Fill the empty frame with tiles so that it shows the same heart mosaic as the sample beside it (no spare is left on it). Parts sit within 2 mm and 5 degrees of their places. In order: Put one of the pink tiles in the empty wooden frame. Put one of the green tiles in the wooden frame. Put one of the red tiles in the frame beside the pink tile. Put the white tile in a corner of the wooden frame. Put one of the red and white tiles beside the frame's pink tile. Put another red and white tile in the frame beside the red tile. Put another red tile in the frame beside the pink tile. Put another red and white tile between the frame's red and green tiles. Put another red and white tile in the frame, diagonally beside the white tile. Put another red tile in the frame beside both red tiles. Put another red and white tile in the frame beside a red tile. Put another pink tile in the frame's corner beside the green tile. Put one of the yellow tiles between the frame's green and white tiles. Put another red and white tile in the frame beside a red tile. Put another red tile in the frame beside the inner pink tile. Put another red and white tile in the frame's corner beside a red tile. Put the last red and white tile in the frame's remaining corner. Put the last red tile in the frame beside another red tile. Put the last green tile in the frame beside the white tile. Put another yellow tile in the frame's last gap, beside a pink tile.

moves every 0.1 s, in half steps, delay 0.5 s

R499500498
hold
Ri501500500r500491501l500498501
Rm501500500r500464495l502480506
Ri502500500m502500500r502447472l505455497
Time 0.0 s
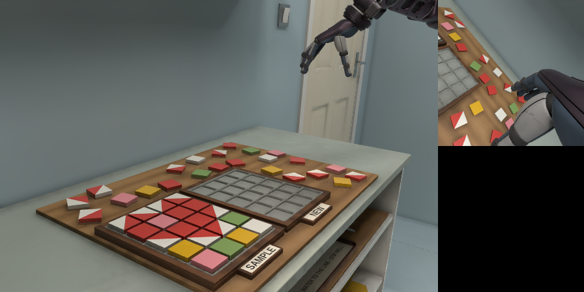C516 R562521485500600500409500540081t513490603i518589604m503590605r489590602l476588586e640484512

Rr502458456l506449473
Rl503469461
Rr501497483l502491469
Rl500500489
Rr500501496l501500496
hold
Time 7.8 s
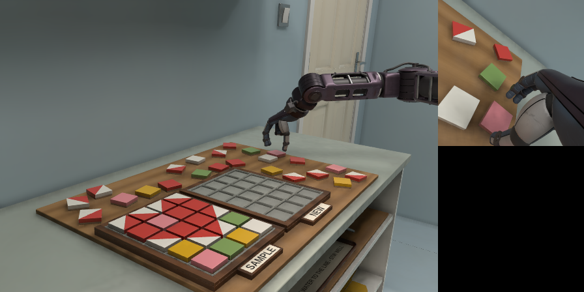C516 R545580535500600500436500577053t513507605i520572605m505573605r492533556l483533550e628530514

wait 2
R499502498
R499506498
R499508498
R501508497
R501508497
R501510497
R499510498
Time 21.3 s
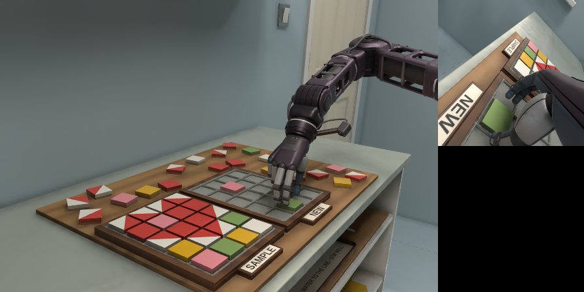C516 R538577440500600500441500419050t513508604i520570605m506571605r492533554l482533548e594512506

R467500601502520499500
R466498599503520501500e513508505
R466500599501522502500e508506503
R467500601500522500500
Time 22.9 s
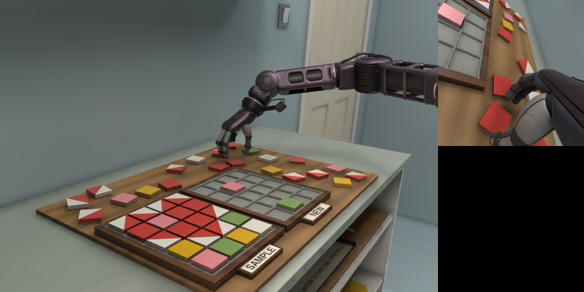C516 R514579511500600499410500457050t513508604i520570605m506571605r492533555l482533550e597524509

R501526497t500506500i500495500m500495500
R501526497e496506500
R501520497i500495500m500495500
Rt500504500i500495500m500494500
Rt500504500i500495500m500494500
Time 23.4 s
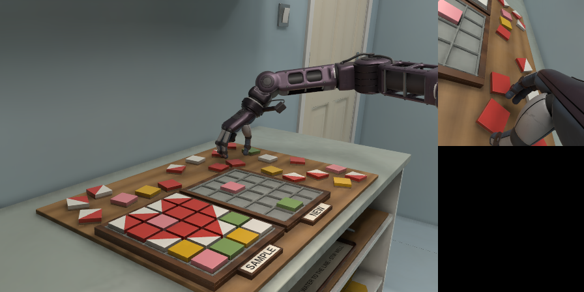C516 R514580511500600499410500457050t513508604i520570605m506571605r492533555l482533550e597525508

Rt500499500i499500500m500494500
Rt500504500i499499500m499499499
Rt500510499i499497500m499498499r500500498l500500498
R502488499t501515498i500494499m500496498l501500498
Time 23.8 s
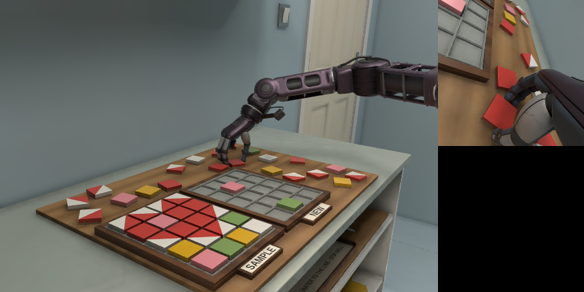C516 R514585511500600500410500457040t513513604i520565605m506566606r492533555l482533550e596526508

R502470499t501512498r500500497
R502456488501498502500t501513498i499492498m500492498l501500498
R503454471500492500500r500500498
R503462446500486500500r500500498l500500498
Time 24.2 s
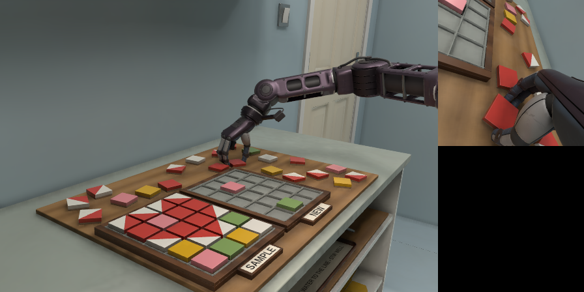C516 R514585511500600500410500457038t513513605i520563606m505563606r492533555l482533550e596526508

R506476423500482500500
R508488407500478500500i500493499m500494499r500500498l500500498e502480499
R510494400500476500500
R509498398500476500500r500500498l500500498
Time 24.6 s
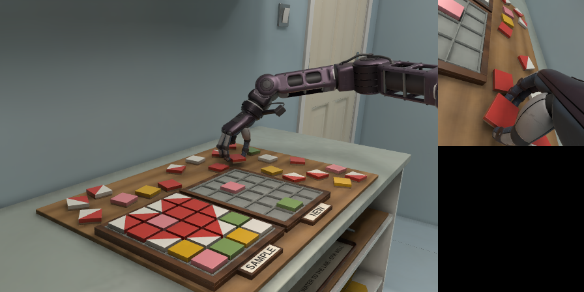C516 R514579510500600500410500456036t513515605i520562605m506563605r492533552l483533547e598523509

R507500399500476500500
R507498399500476500500
R510498400499476498500r499501499l500501499
R510502402499476498500e472492486
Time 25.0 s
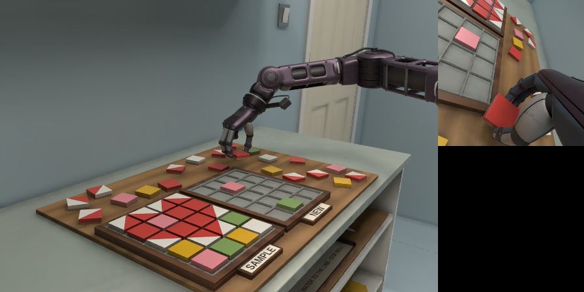C516 R515575494500600500417500444036t513514605i520562605m506563606r492533550l482533545e598519509

R508506407500478500500e469492483
R507508419500480500500e469496483
R505506439498484501500r500501499l500501499e474500485
R504504464e483500490
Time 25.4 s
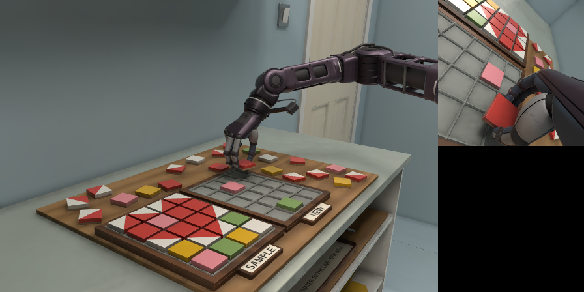C516 R517575473500600501428501431036t513514605i520562605m506563606r492533549l482533544e594518507

R502500484500496500500e494500496
hold
R501498497500500500500
Rr500501500
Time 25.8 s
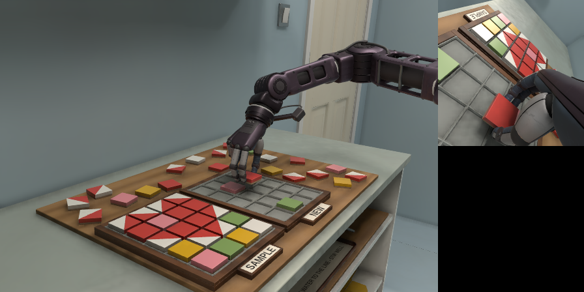C516 R518576456500600501439501421036t513514605i520562605m506563606r491534548l482534543e588517503

hold
R501502497
R501514497500502500500
R502526499t501510498i499495499m500495498
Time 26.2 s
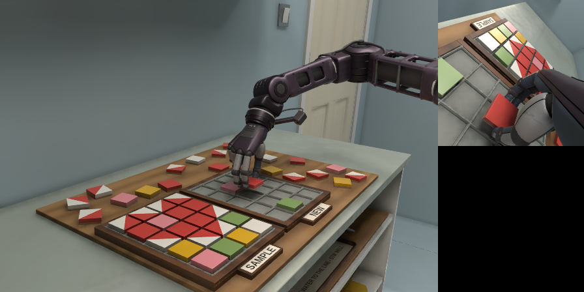C516 R518576453500600500441500419036t513514605i520562605m506563606r492535547l482535542e587516503

R502524499498502501500t500503500i500498500m500498500
R502514499t500499500i500501500m500501500
R501504497t500497500i500503500m500504500
Rt500496500i500505500m500505500
Rt500494500i500507500m500507500r500500503l500499503
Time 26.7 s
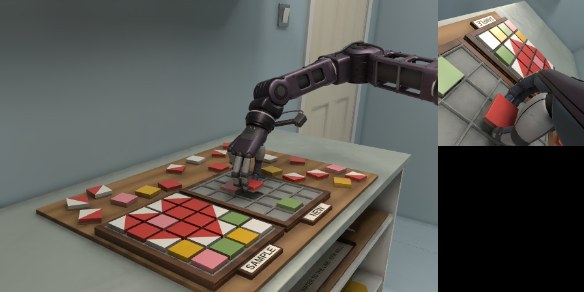C516 R519579453500600500441500420036t513514605i520562605m506563606r492536547l482535542e587518503

Rt500496500r500499503
Rt500498500r500498506l500498505
R501492497r500500503l500499502
R501478497t500501500m499500500r500500503l500500501
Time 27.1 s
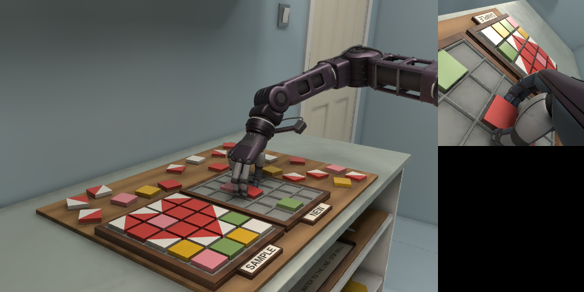C516 R519581453500600499440499420042t513511605i520565605m506566606r492536547l482535542e587519503

R503470507t500501500l501500501
R508470525r500500502
R517480549500502500500
R522490573r500500501l500500501e545506524
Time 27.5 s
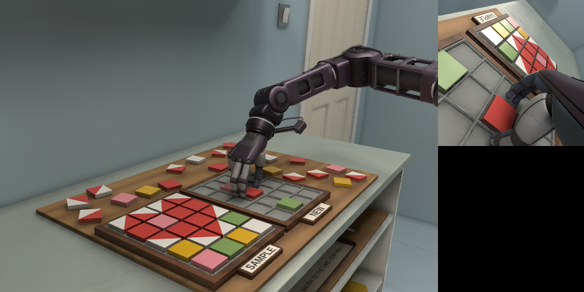C516 R519581453500600499440499420051t512507605i520571605m506571606r492534552l482533547e587519503

R525498589502504499500l500500501e552510526
R526500597r500499501l500500502e553510523
R528500597500502500500e547512519
R528498597500502500500e548512516
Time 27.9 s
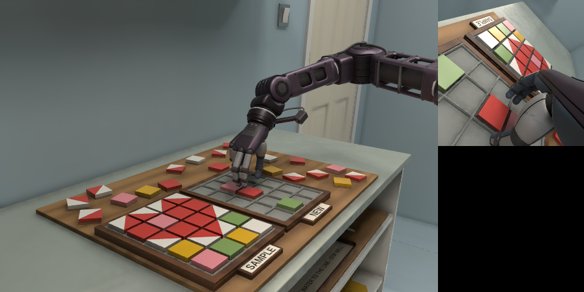C516 R520575458500600499440499420050t512508605i520571605m505571606r492534554l482533548e591518505

R526498597500504500500e540514513
R526500597502504499500e534512509
R526500597502504499500e525510507
R528498597e519508505
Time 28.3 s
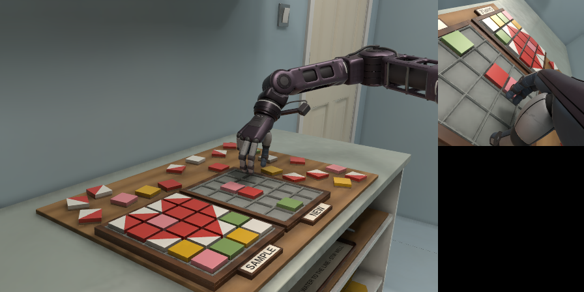C516 R526575478500600500438499421050t512508605i520571605m505571606r492534555l482533550e602520510

R527504593500502500500e512506502
R526514591502504499500
R520518578
R516516558
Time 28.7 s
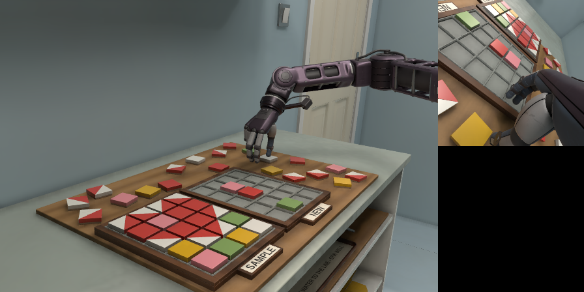C516 R531575499500600500436499423050t512508605i520571605m505571606r492534556l482533550e609523512

R510510533
R505504513
hold
hold
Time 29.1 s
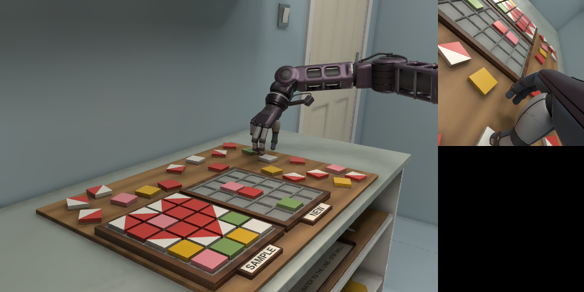C516 R536578518500600500435500424050t512508605i520571605m505571606r492534556l482533550e610525512

hold
R498514496500502500500
R498528494t500504500i500495500m500495500
R498528496
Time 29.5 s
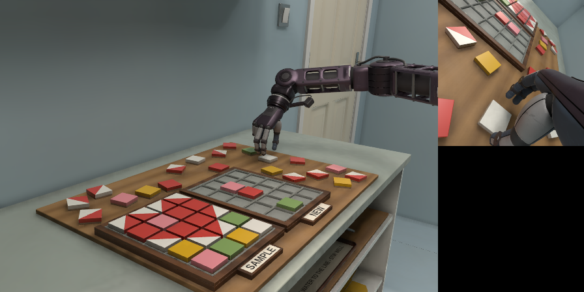C516 R538579523500600500435500424050t512508605i520571605m505571606r492534556l482533550e609526512

R499520498t500504500i500495500m500494500
R501510497t500504500i500495500m500494500
Rt500504500i500495500m500494500
Rt500504500i500495500m500494500
Rt500501500i500499500m500498499
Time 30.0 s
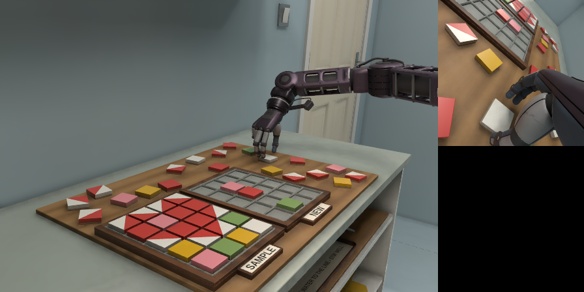C516 R537583523500600500434500425046t513510605i520568605m505569606r492534556l482533550e608528512

Rt500506499i499498499m500497498r500500499l500500499
R501488497t501512498i499496499m500496498r500500497l500500498
R501470497t501514498i499495499m500494498
R503456486t501512498r500500497l501500498
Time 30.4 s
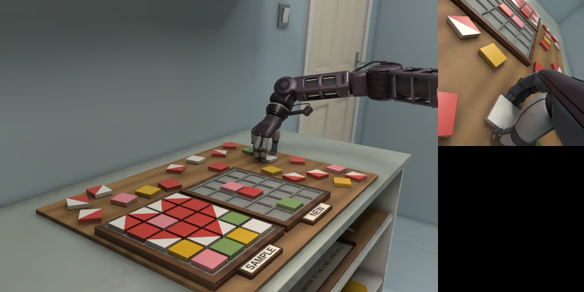C516 R537585523500600500434500425037t513512605i520562606m505562606r492534556l482533550e608529512

R507454466t500513498i500493499m500493498l501501498
R512462441500498500500r500500498
R519476416500496500500r500500498l500500498e542478506
R521486397500496500500e542480506
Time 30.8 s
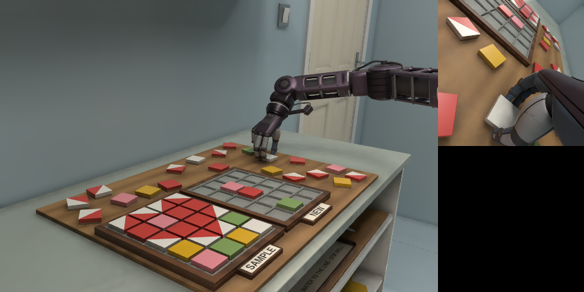C516 R537582523500600500434500425036t513514605i520562605m505562605r492534553l482533548e608528512

R525494389498496501500i499494499r500500498l500500498
R523498386498496501500
R523500386497496499500
R523498386499496498500t501513498r500501499l500501499
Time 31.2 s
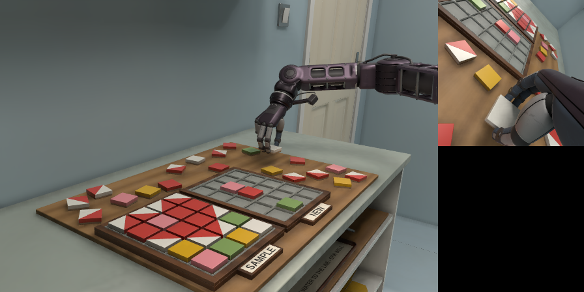C516 R539575512500600501435500424036t512514605i520562605m505562605r492534551l482534546e615523514

R524498388500496500500
R522502388498494501500e488488498
R523506395
R518506410500496500500m500493499r499501499l500501499
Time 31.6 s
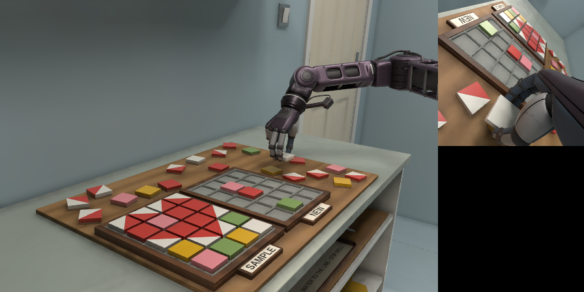C516 R544574489500600500437500422036t512514605i520562605m505562605r492534549l482534544e622522514

R514506431
R508504457
hold
hold
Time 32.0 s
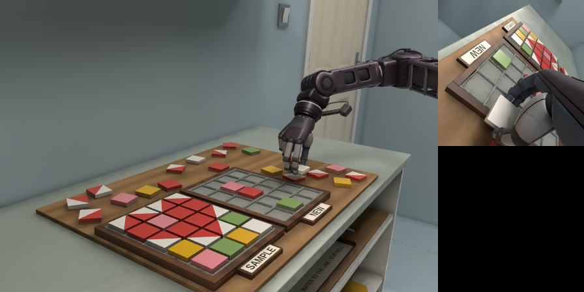C516 R549575467500600500440500420036t512514605i520562605m505562605r492534548l482535544e620520514

R501500497497498499500
hold
R499498498500500500500
hold
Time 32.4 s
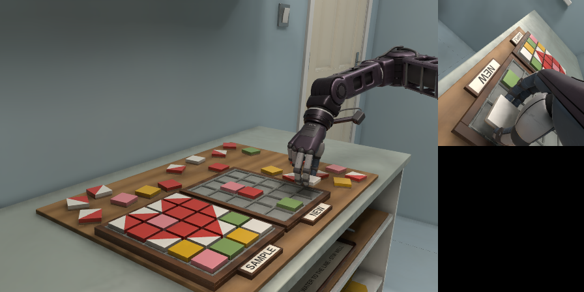C516 R551576457500600500440500420036t512514605i520562605m505562606r491535547l482536543e616519513

hold
R502516499
R503532501503500501500t501510499i500495500m500495499r500501500
R501530502t500503500i500498500m500498500
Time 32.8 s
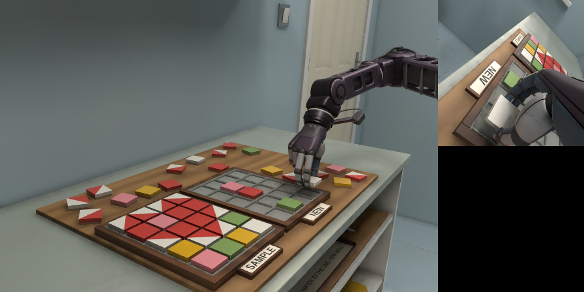C516 R551576457500600499441499419036t512514605i520562605m505562606r491535547l482536543e616520513

R500516500t500499500i500501500m500501500r500499500
Rt500497500i500503500m500503500r500499500
Rt500495500i500505500m500505500
R501500497t500494500i500507500m500508500r500500503l500498502
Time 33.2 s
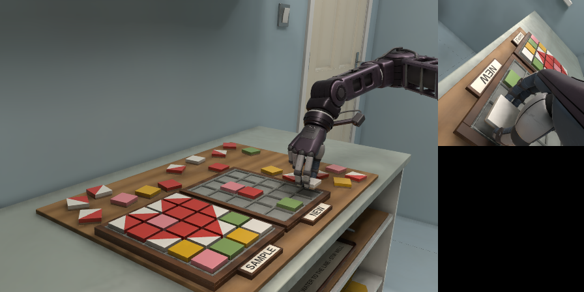C516 R551579457500600500441500419036t512514605i520562605m505562606r491535547l482536543e616521514

Rt500497500r500499503l501497503
Rm500503499r500499506l500499503
R499488498t500501500l500500502
R499466498l500500501
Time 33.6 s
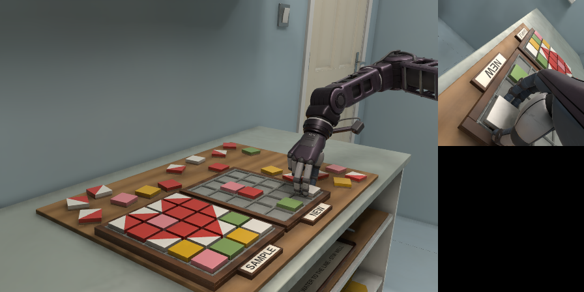C516 R551581457500600500441500419042t512510605i520565606m505565606r491535547l482536543e616522514

R501450497r500500502l500500501
R501446497l500500501
R501458497l500500501e506478498
R501478497r500500501l500500501
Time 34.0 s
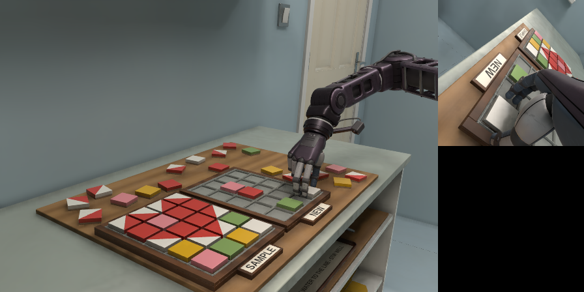C516 R551581457500600500441500419051t512507605i520570606m505571605r492534553l482534546e616522514

Rl500500501
Rl501500501
Rl501499502
Rl500500501
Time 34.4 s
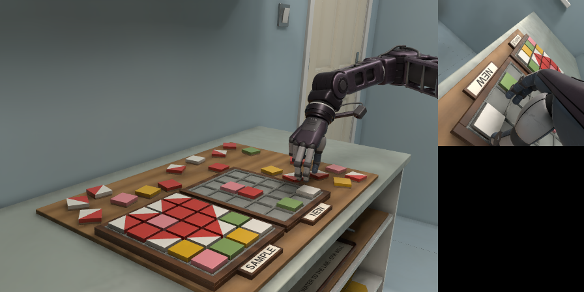C516 R551571457499600501441500419050t512508605i520570606m505571605r492534555l481533547e618518513

Rl500500501
B501503501
B504510505
B508521510
B511532514
B514542518
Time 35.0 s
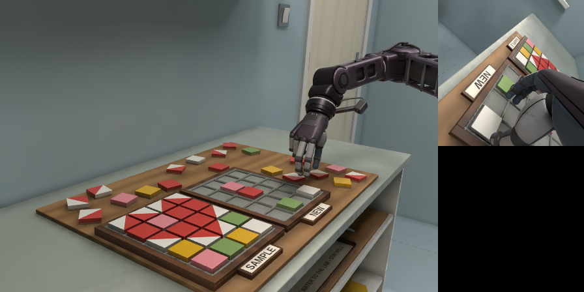C516 R551570457500600500441500419050t512508605i520570606m505571605r492534556l482533549e618517513

B517550522
B519556525
B520559526
B520560527
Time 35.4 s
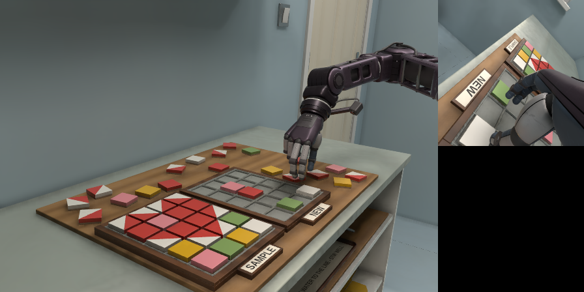C516 R544570449499600500443500418050t512508605i520570606m505571605r492534556l482533550e608517507

B520559527
B519557525
B518552523
B516545520
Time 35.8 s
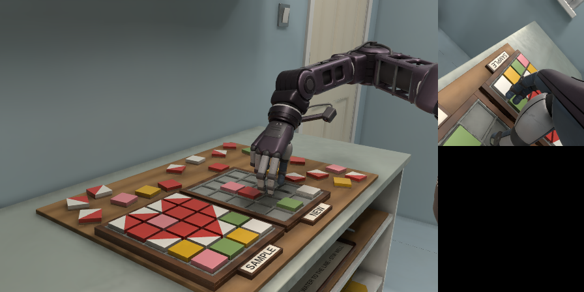C516 R523570424499600500449500414050t512508605i520570606m505571605r492534556l482533550e583517486

B512536516
B509527512
B506515507
hold
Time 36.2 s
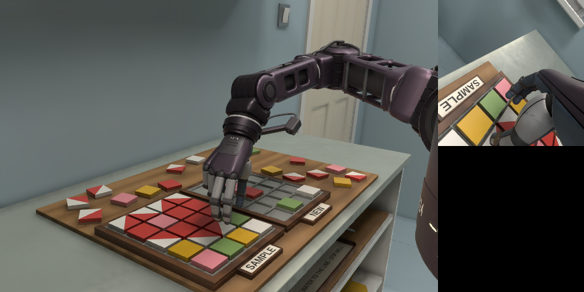C516 R503570395500600501456500410050t512508605i520570606m505571605r492534556l482533550e558517462

hold
R503500501
hold
hold
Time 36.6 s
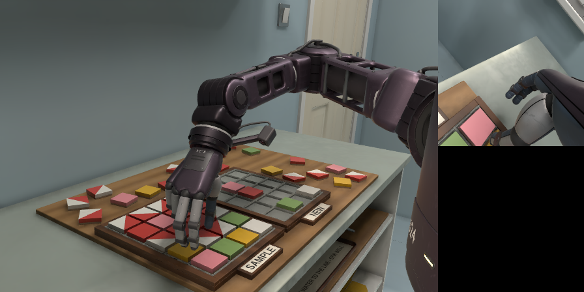C516 R494570380500600501460501409050t512508605i520570606m505571605r492534556l482533550e547517450

R492500506500510500500
R484502520500522500500
R474504535500532500500
R465504545500538500500
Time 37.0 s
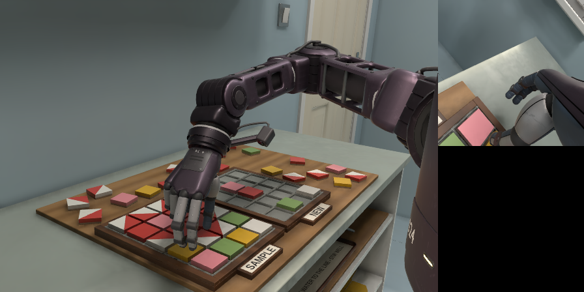C516 R494570382499600500459500409050t512508605i520570606m505571605r492534556l482533550e547517450

R460506550500540500500
R459506552500540500500
R457506553501540502500
R459506552503540501500
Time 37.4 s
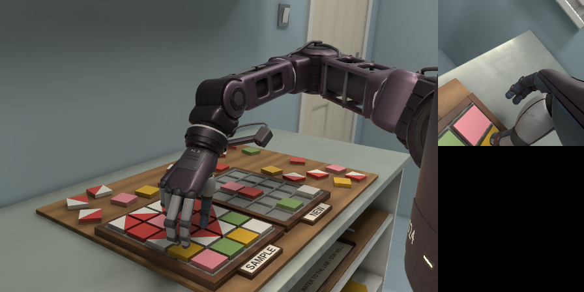C516 R491571385500600500448500415050t512508605i520570606m505571605r492534556l482533550e549517451

R459506552503542501500
R459504552500542500500e500494500
R458504550500540500500
R458504550501540502500
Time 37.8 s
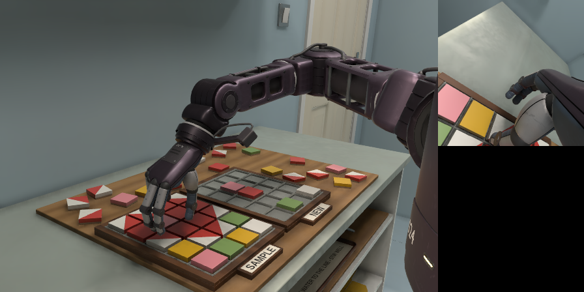C516 R482572396500600500425500433050t512508605i520570606m505571605r492534556l482533550e551519452

R459506552501540502500
R459506552500540500500
R459504552502542499500
R458502550503542501500
